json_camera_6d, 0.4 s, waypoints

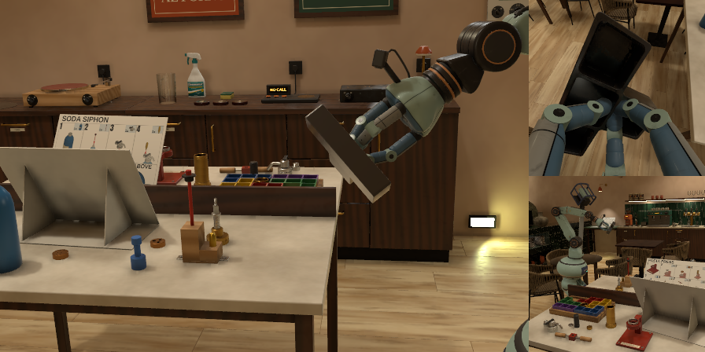R 137 -34 974, -77 63 9, 24 16 96, 0, tips 0 -15 145, 5 -1 146, -5 0 146. Base. Camera 1493, -4 -96 -27
{"arm": {"position": [0.137, -0.034, 0.974], "rotation": [-0.587, -0.761, 0.276, 0.243, 0.160, 0.957], "gripper": 0.000, "thumb": [0.000, -0.015, 0.145], "index": [0.005, -0.001, 0.146], "middle": [-0.005, 0.000, 0.146]}, "base": [0.000, 0.000, 0.000]}

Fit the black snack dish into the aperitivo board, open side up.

{"arm": {"position": [0.135, -0.034, 0.973], "rotation": [-0.588, -0.760, 0.277, 0.243, 0.161, 0.957], "gripper": 0.027, "thumb": [0.000, 0.005, 0.133], "index": [-0.026, -0.015, 0.120], "middle": [0.025, -0.014, 0.120]}, "base": [-0.021, -0.007, 0.018]}
